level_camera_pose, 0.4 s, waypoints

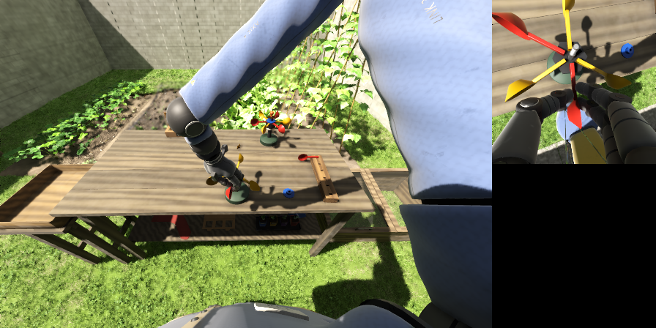R -62 524 420, 22 96 18, 94 -15 -31, 0, tips 0 -11 176, 15 11 177, -15 11 178. Base. Camera 1509, 0 70 72, 100 0 0
R485631355522596518594485469000t500500500i500500500m500500500 B500500500

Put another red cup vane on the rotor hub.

R485633355522596518594485469000t500511495i500492497m500491496
